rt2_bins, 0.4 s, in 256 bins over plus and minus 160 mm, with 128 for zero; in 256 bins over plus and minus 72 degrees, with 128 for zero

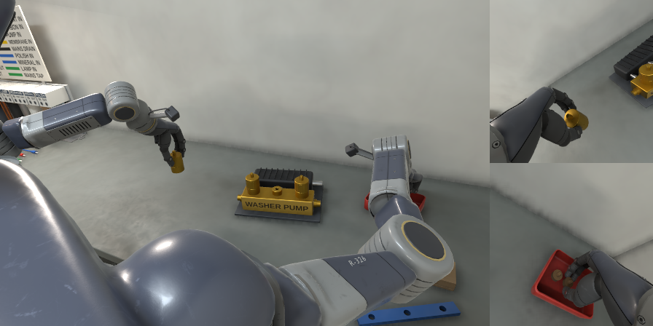R 756 -250 31, 0 0 -100, 98 -18 0, 16, tips 15 30 124, 24 61 125, 6 61 125, -10 43 56, -22 41 51. L 511 285 177, 0 0 -100, -97 -26 0, 31, tips 17 -24 124, 23 -71 126, 6 -70 125, -11 -43 56, -22 -42 51. Base. Camera -1 -334 594, 69 51 -51, 54 -84 -11

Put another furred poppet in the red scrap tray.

0 128 128 128 128 128 128 199 128 124 128 128 132 128 128 132 128 128 128 128 128 128 128 128 128 128 128 128 128 214 128 129 128 128 128 128 128 127 128 128 128 128 128 128 128 128 128 128
